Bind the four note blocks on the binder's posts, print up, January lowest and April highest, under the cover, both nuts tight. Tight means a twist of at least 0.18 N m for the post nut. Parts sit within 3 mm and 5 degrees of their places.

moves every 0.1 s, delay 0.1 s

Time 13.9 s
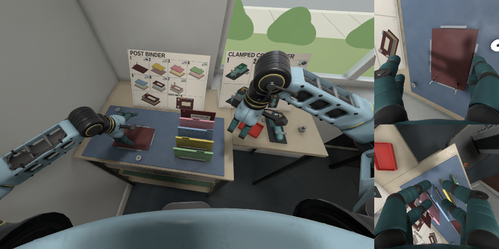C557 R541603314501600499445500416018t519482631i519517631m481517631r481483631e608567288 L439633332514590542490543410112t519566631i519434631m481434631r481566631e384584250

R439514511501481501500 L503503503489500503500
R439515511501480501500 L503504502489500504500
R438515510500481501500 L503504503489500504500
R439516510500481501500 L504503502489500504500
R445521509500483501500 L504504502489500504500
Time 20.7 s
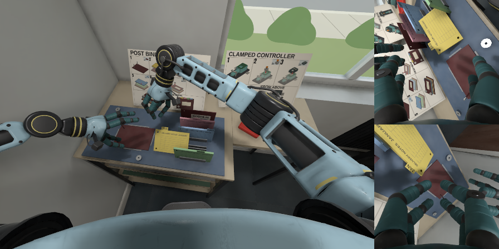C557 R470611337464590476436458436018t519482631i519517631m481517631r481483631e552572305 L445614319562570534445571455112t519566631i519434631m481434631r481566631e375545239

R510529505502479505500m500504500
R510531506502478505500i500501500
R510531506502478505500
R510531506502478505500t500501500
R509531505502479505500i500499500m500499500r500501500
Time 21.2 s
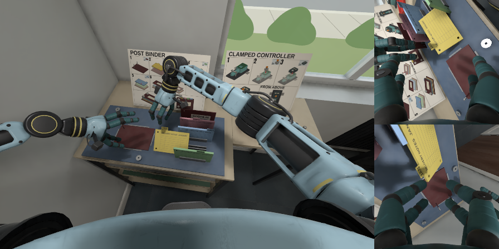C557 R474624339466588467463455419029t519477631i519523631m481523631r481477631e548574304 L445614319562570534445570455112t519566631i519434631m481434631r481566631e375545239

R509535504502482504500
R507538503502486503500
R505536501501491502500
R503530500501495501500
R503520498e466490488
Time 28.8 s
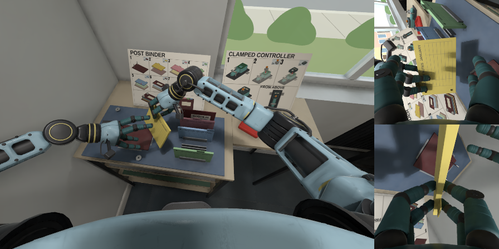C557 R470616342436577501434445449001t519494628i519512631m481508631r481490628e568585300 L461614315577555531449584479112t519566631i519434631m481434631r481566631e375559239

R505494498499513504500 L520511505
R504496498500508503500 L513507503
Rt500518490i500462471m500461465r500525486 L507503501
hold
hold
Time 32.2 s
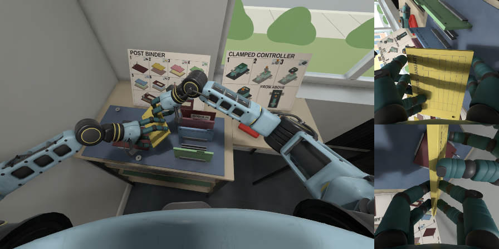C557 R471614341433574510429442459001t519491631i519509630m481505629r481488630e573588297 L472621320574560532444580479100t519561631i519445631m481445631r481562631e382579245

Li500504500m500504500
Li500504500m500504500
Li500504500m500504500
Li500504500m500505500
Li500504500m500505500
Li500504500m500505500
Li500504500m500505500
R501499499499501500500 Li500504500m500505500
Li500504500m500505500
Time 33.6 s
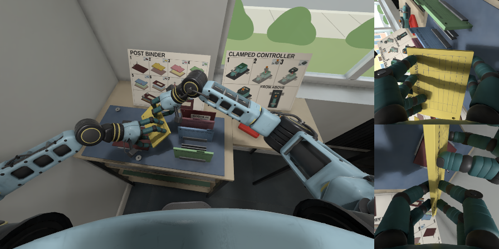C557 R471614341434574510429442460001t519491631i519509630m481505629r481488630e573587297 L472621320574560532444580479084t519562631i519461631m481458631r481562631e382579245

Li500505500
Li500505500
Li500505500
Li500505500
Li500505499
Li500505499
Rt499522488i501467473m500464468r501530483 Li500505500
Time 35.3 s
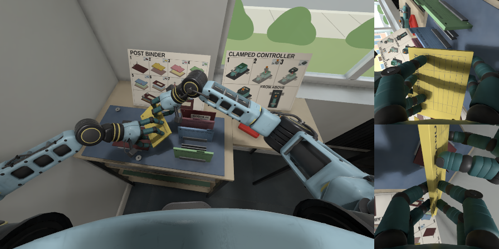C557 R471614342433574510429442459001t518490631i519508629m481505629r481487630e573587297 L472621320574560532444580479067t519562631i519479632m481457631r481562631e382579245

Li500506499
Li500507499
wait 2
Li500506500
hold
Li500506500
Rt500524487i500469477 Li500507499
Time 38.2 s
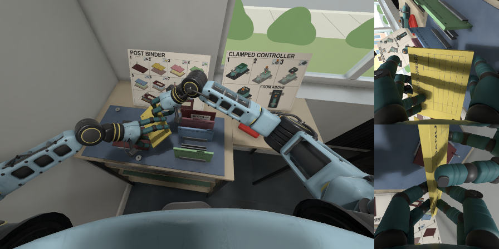C557 R471614341434574510429442460001t519490631i519508629m481505629r481487630e573587297 L473621320573560532444580479112t519566631i519433630m481434631r481567631e382579245

L503499500499495511500
L503499500499495513500
L503499501499495513500
L503500501499495512500
L503500501499495510500
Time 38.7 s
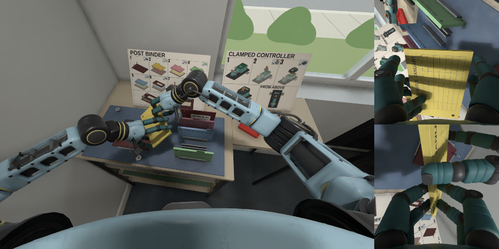C557 R471614341434574510429442460001t519490631i519508629m481505629r481487630e573587297 L473622320560572535433569474112t519566631i519434631m481434631r481566631e384582249

hold
L502499499
hold
Ri500471480m500465471
hold
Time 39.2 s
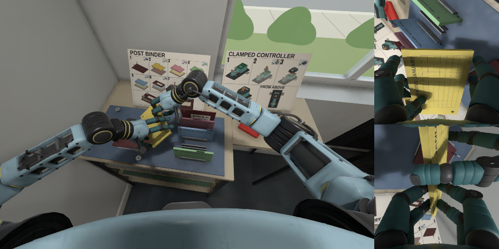C557 R471614341434574510429442460001t519490631i519508629m481505629r481487630e573587297 L473622320554576536429564470112t519566631i519434631m481434631r481566631e385584251

hold
Lt500495500i500506500m500505500r500495500
hold
Lt500495500i500505500r500495500
Lt500495500i500505500m500504500r500495500
Lt499500500i500505500m500504500r500495500
Lt500501500i500501500m500504500r500499500
Rt500526484r501532480 Lt500495502i500507502m500505502r500494502
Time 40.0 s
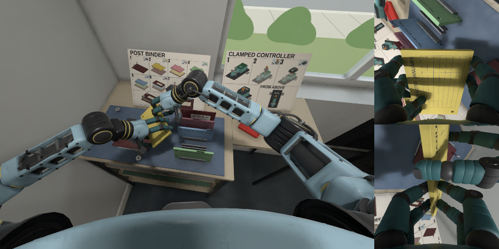C557 R471614341434574510429442460001t519490631i519508629m481505629r481487630e573587297 L473622320554576536429564470104t518561631i519441631m481440631r481560631e385584251

Lt500485502i500517503m500515503r500482503
Lt500478502i500529502m500526503r500470503
Rt499525485 Lt500478502i500531502m500530502r500468502
Lt500480502i500532502r500470502
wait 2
Rt500513494i500484492m500480488r500517492
Rt501500500i500501500m500499500r500499500
Rt500498500i500502500m500502500r500498500
Rt500496500i500504500m500504500r500496500
Rt500494500i500506501m500509500r500495500
Rt500494500i500508501m500510501r500494500
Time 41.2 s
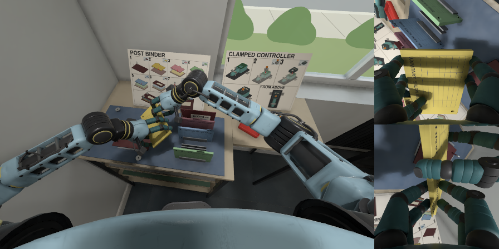C557 R471614341434574510429442460008t519487631i519511629m481509630r481484631e573587297 L473622320554576536429564470100t519557631i519442631m481442632r481558632e385584251

R501500499t500496500i500505501r500497500
Ri500503501r500501500
R505496499
R511489498
R520479497501499499500 L499500500500499501500
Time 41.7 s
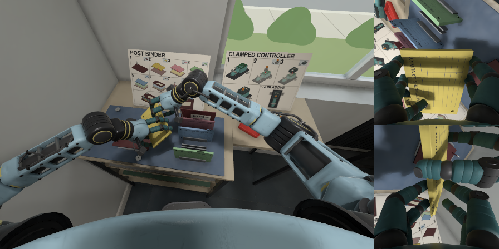C557 R472613341434574510429442460020t519482631i519518631m481518631r481482631e574587297 L473622320554576536429564470100t519557631i519442631m481442632r481558632e386584251

R530472495501496497500 L497501501498496502500
R534474496502492494500 L493503503495492504500
R531484499503487491500 L489505505491487505500
R525495502504483488500 L485507508488483506500
R521503504505481487500 L482508510487481507500
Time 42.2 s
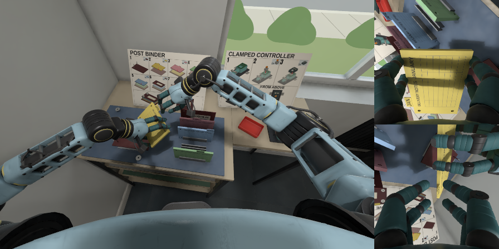C557 R482606341438578507429448452020t519482631i519518631m481518631r481482631e580583298 L470624322548580536430559460100t519557631i519442631m481442632r481558632e386585252

R518506504505480486500 L481509510487480508500
R518507504505480486500 L481509510487480508500
R518507503505480485500 L481508509487479508500
R519507503506481485500 L481508509486479508500
R519507504506481485500 L482509509486479508500
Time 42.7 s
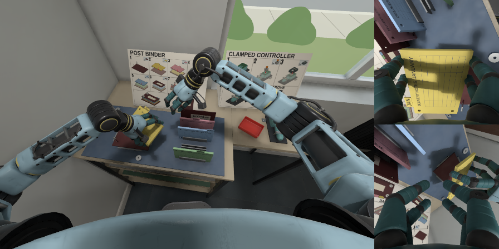C557 R491609342455589497438467429020t519482631i519518631m481518631r481482631e578576302 L462628326528591529442541429100t519557631i519442631m481442632r481558632e391588258

R519507504506480486500 L481509510486480508500
R518507504506480486500 L481509510486480508500
R518507503506480486500 L481509510487480508500
R518507503506481485500 L481508510487480508500
R519507503505481485500 L481508510487480508500
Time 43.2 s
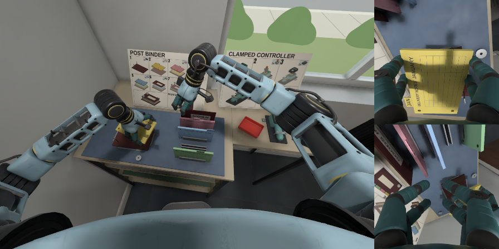C557 R498612344474596495456484412020t519482631i519518631m481518631r481482631e575572304 L453632330512598516462520410099t519557631i519442631m481442632r481558632e396590265

R518507503505480485500 L482511510487480507500
R518507503505480485500 L483517510487481507500
R517512503506481486500 L486522508489484506500
R516521502505483487500 L490526505493489505500
R513528501504487490500 L495523502
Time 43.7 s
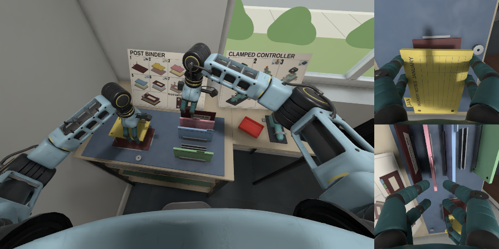C557 R505616346493600497476496403020t519482631i519518631m481518631r481482631e573569305 L447639334502600502482502402099t519557631i519442631m481442632r481558632e401591270

R509531500
R504525499
R502516498 L500501498
hold
R501502499
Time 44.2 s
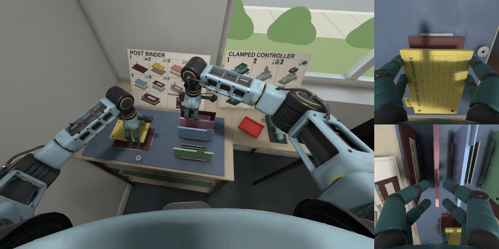C557 R508626346500600500485500401020t519482631i519518631m481518631r481482631e572571305 L446643334500600500486500401099t519557631i519442631m481442632r481558632e403593271

hold
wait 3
R500506498 L501501499500500501500
R500513497 L501503499500500502500
R500521497 L501505499
R501524497 L501507499500500502500
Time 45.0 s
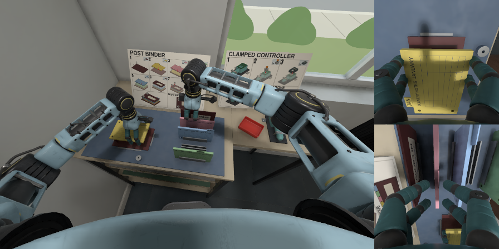C557 R508628346500600500485500401020t519482631i519518631m481518631r481482631e572572305 L446644334500600500486500401099t519557631i519442631m481442632r481558632e403593271

R501524498 L501509499
R501521498 L501511499
R501514499 L501516499
L501521499
L501523499
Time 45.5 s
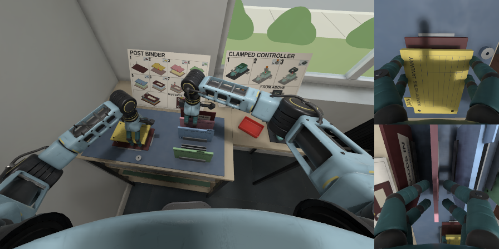C557 R507637346500600500485500401020t519482631i519518631m481518631r481482631e571575304 L446648334498600500486499401099t519557631i519442631m481442632r481558632e404594271

L500522498
L500515498
hold
hold
hold
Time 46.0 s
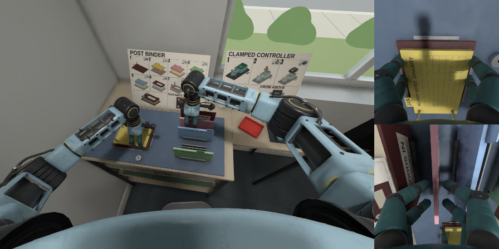C557 R507637346500600500485500401020t519482631i519518631m481518631r481482631e571576303 L446656334498600500486499401100t519557631i519442631m481442632r481558632e405596270

hold
Rt500505500i500496500m500496500r500504500 Lt500485503i500524503m500522503r500478503
Lt500495501i500508502m500507502r500493502
Rt500505500i500496500m500496500 Lt500501500i500499500m500499500r500501500
Rt500505500i500495500m500496500r500504500 Lt500503500i500497500m500497500r500503500
Rt500505500m500496500r500504500 Lt500505500i500495500m500496500r500505500
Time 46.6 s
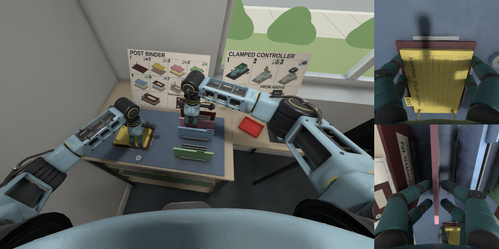C557 R507637346500600500485500401012t519486631i519514631m481514631r481485631e571576304 L446656334498600500486500401102t519559631i519441631m481440632r481559632e405596270

Rt500505500i500496500m500496500 Lt500507500i500493500m500495500r500507500
Rt500499500i500495500m500496500r500504500 Li500495500r500505500
Rt500499500i500501500m500501500r500504501 Lt500502500i500498500
Ri500501500m500501500r500501501
Rt500512495i500485493m500485493r500513493
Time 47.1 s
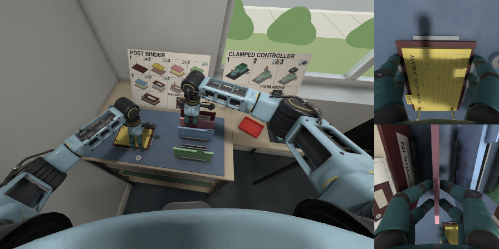C557 R507637346500600500485500401006t519488632i519511632m481511631r481489631e571576304 L446656334498600500486500401112t519567631i519433631m481434631r481566631e405596270

Rt500521489i500470483m500470483r500527483
Rt500527484i500462473m500462473r500536473
R500498499m500464474r500534475 L501498499
R500490499t500525485 L501489499
R500480499 L501478499501500500500
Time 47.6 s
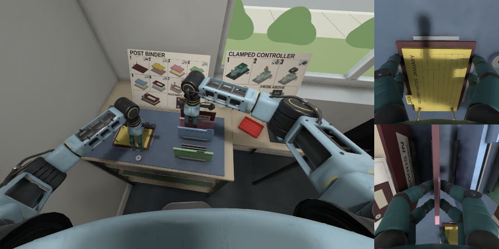C557 R507637346500600500485500401001t519491630i519509631m481509630r481492630e571575304 L446655334498600500486500401112t519566631i519434631m481434631r481566631e405596270

R498468499 L501462498502501499500
R494459500499501500500 L501452497503503498500
R484450503498504501500 L503454493506507495500
R474444506496507503500 L505463490510512492500e477487486
R466441507495510504500 L506472487512515490500
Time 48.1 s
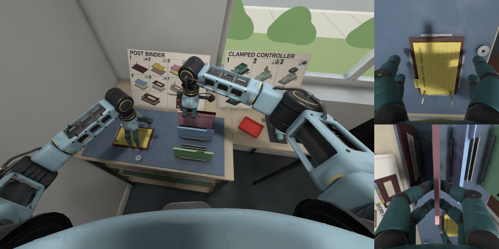C557 R504623347499600499483499401001t519491630i519509631m481509630r481492630e570571305 L446641333501600505481505402112t519566631i519434631m481434632r481566631e401593269

R463443507494513505500 L506478486514517488500
R464453503493516506500 L507480486514518488500
R468466500491518507500 L508481486514518488500
R474482496490520508500 L508482486514518488500
R480495494490521508500 L508482486514517488500
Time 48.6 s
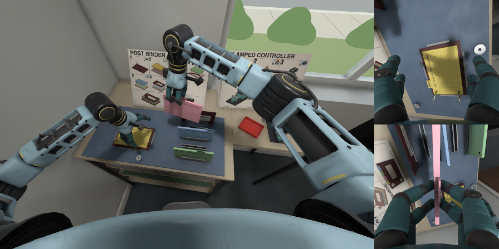C557 R490604349489599488462485409001t519491630i519509631m481509630r481492630e556561308 L450632328521595523460530413112t519566631i519434631m481434632r481566631e389587257

R484504492490521508500 L508482487514517488500
R485508491490521509500 L508482487514518488500
R486510490490521509500 L508482487514518488500
R486510490490521509500 L508482487514518488500
R486511490490522508500 L507482487515517488500
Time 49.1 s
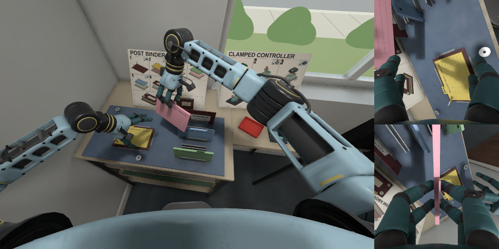C557 R483606346475595481442470424001t519491630i519509631m481509630r481492630e555565307 L453625324541586532449550430112t519566631i519434631m481434632r481566631e383580248

R486511490490522508500 L507482487515517488500
R486511490490521508500 L507483487514517488500
R487511490490521509500 L508483487514518488500
R487510490490520509500e506523492 L508483488514518488500
R488509491490520509500 L509484489514517488500
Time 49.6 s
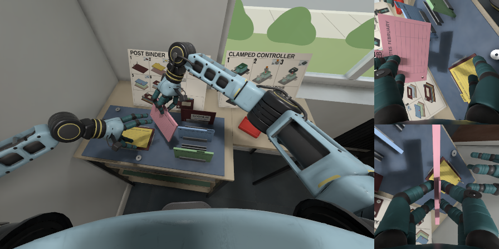C557 R476611342457588478426452452001t519491630i519509631m481509630r481492630e558574305 L456618319564569534445572458112t519566631i519434631m481434632r481566631e376564240

R490507492492516507500 L516490493514516489500
R492505493494513505500 L524498498512514490500
R495503495496508503500 L529507503509510492500
L527511505
L520509504
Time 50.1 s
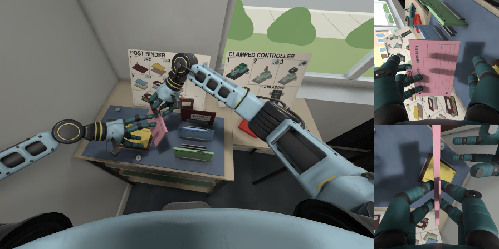C557 R472614340448583479423444469001t519491630i519509631m481509630r481492630e560579303 L465617318578555531450584479112t519566631i519434631m481434632r481566631e379573240

hold
hold
hold
hold
Ri500464472r500533476
L504501500
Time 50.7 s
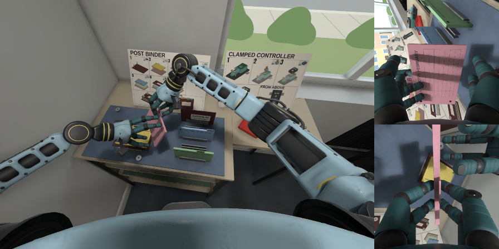C557 R472614340448583479423444470001t519491630i519509631m481509630r481492630e559579303 L467618319578554531450584480112t519566631i519434631m481434632r481566631e380576240

L509505502501500500500
R502499499 L513508504
L515509504501500499500
L513507504
hold
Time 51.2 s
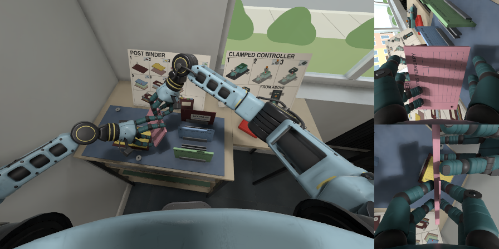C557 R472614340448583479423444470001t519491630i519509630m481509630r481492630e560579303 L471621321578553532450585480112t519566631i519434631m481434632r481566631e382581242

L505502500
hold
hold
hold
Lt500495500i500505500m500505499r500495499
L501499499
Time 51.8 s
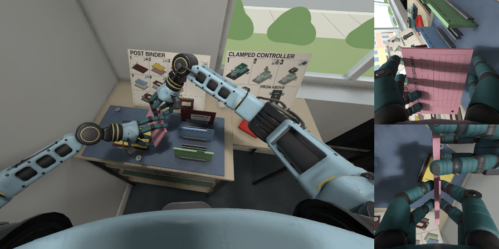C557 R472614340448583479423444470001t519491630i519509630m481509630r481492630e560579303 L472622321579553532451585480112t519566631i519434631m481434632r481566631e383583243

Lt500495500i500505500r500496500
Lt500495500i500505500m500505500r500495500
Lt500495500i500505500m500505500r500495500
Lt500501500i500502500m500506500r500495500
Lt500495501i500507502m500507502r500494502
Lt500487503i500518504m500518504r500483504
Lt500479503i500529503m500529503r500471504
Lt500479502i500531502m500531502r500469502
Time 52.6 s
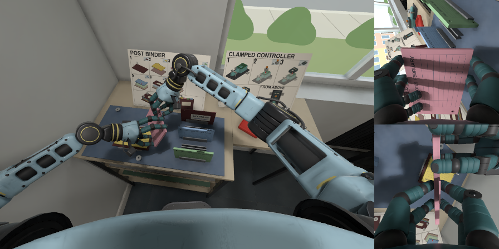C557 R472614340448583479423444470001t519491630i519509630m481509630r481491630e559579303 L472622321579553532451585480101t519558631i519442632m481442631r481559632e383583243

Lm500531502r500470502
Rm500464473r500533477
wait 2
Rt500513494i500479489m500480489r500518491
Rt500501500i500501500m500501500r500501500
Rt500498500i500502500m500502500r500498500
Rt500496500i500504500m500504500r500496500
Rt500493500i500506500m500506500r500493500
Rt500492500i500507500m500506500r500492500
Rt500495500i500505500r500495500
hold
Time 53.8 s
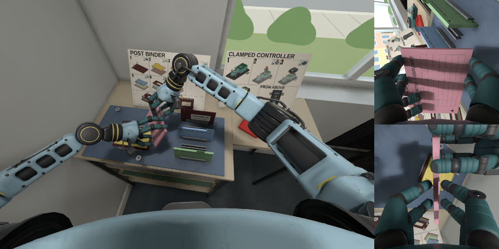C557 R472614340448582479423443470018t519483631i519517631m481516631r481483631e560579303 L472622321579553532451585480099t519557631i519442632m481442631r481558632e383583243

R504495500
R508488502
R516478503501499500500 L500500499499499501500
R525469503502497499500 L498501500497497503500
R530471498503493497500 L495502502494493505500
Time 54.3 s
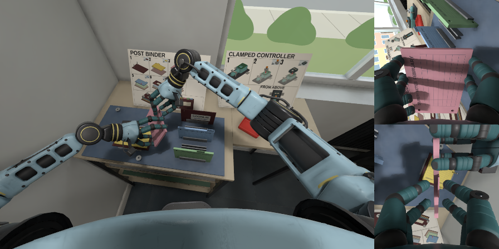C557 R476608341448583479423444468020t519482631i519518631m481518631r481482631e562577304 L472622321578554532450584479099t519557631i519442632m481442631r481558632e383583243

R531483489506487495500 L492504503491490507500
R528495481508483494500 L489505505489487509500
R526504475509480493500 L487506506488485511500
R525507474509480492500 L486506507487484512500
R525509473509479491500 L486506507486483512500
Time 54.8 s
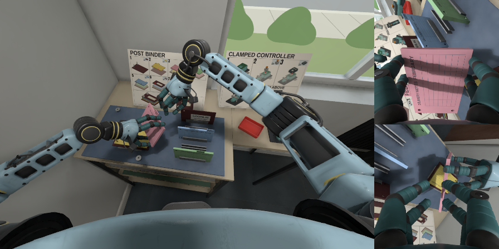C557 R486605336457588479427453450020t519482631i519518631m481518631r481482631e569576304 L468624323567566535446575461099t519557631i519442632m481442631r481558632e383581244

R525510473509479491500 L486506508486483512500
R525510472509479492500 L486506508486483512500
R525510472509479492500 L486507508486483512500
R525510472510479492500 L485507507486483512500
R525510472510479491500 L486507507486483512500
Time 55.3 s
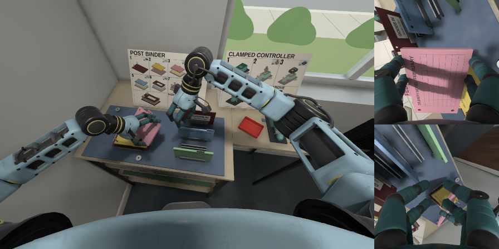C557 R497609325475595482442470424020t519482631i519518631m481518631r481482631e577576302 L460628327545583532449553433099t519557631i519442632m481442631r481558632e386585251

R525510472509479492500 L486506507486483512500
R525510473509479491500 L486507508486483512500
R525510472509479492500 L486506508486483512500
R525509473509479492500 L486507508486483512500
R525509472509479492500 L486507508486484512500
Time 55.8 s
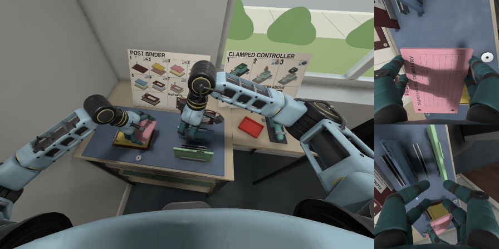C557 R506613314489599490464487408020t519482631i519518631m481518631r481482631e584576300 L454632330524594522460531413099t519557631i519442632m481442631r481558632e391588260

R523514474509480492500e516494496 L486507508486484512500
R521524476508482493500e515494496 L486507508486484512500
R516531481506487494500 L487510508486484511500
R511532488 L487515507487484511500
R505525494501496498500 L489521505489487509500
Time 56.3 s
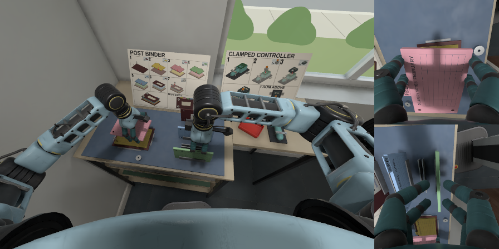C557 R514622307499600500484500401020t519482631i519518631m481518631r481482631e590574298 L448635333506600506478507403099t519557631i519442632m481442631r481558632e398590269

L493525503493491507500
R501506498 L496522501
L499514500
L500506499
hold
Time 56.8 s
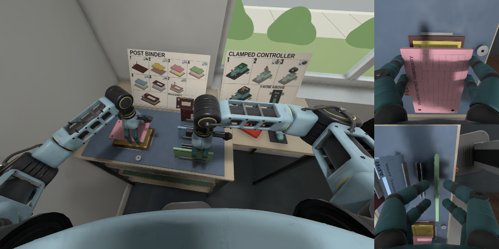C557 R514626306500600500486500401020t519482631i519518631m481518631r481482631e590576297 L445643334500600500486500401099t519557631i519442632m481442631r481558632e402592271

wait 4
R500500499
hold
hold
R500507498 L500500499501500501500
R500513498 L500502499
R500521497 L501505498501500502500
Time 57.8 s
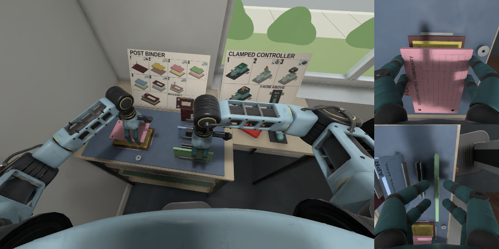C557 R514627306500600499486499401020t519482631i519518631m481518631r481482631e590576297 L445643334500600501486500401099t519557631i519442632m481442631r481558632e402592271

R500524498 L501507498501500501500
R500524498 L501508499
R500521499 L500510499
R501514499 L500515499
R501508499 L500520498
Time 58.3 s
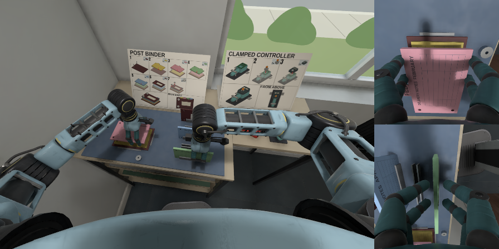C557 R514636306500600499486499401020t519482631i519518631m481518631r481482631e590580296 L445647334499600501486501401099t519557631i519442632m481442631r481558632e402593270

L501522499
L500520499
L500514499
Lt500480503r500472502
hold
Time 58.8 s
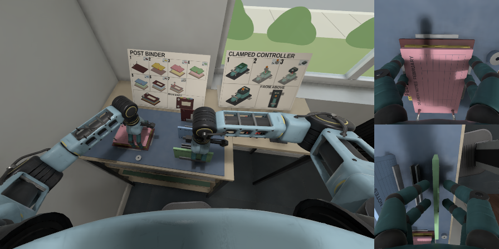C557 R514637306500600499486499401020t519482631i519518631m481518631r481482631e590580295 L445654334499600501486501401099t519557631i519442632m481442631r481558632e404595270

hold
L501499499
hold
Rt500504500i500495500m500496500r500504500 Lt500490501i500515502m500516502r500486502
Lt500500499i500499500m500499500r500499500
Rt500504500i500495500m500496500r500504500 Lt500502500i500498500m500498500r500502500
Rt500504500i500495500m500496500r500505500 Lt500504500i500496500m500496500r500504500
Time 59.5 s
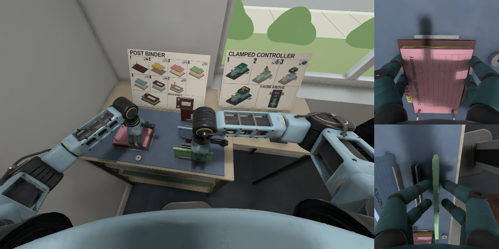C557 R514637306500600499486500401014t519484631i519515631m481515631r481484631e590580296 L445655334499600501486501401101t519558631i519441631m481441631r481558632e404595270

Rt500504500i500495500m500496500 Lt500507501i500495500m500494500r500506500
Rt500504500i500495500m500496500r500504500 Li500495500r500506500
Rt500504500i500495500m500496500r500505500 Li500497500r500504500
Rt500499500i500500499m500495500r500500501
Rt500505498i500491496m500492497r500508497
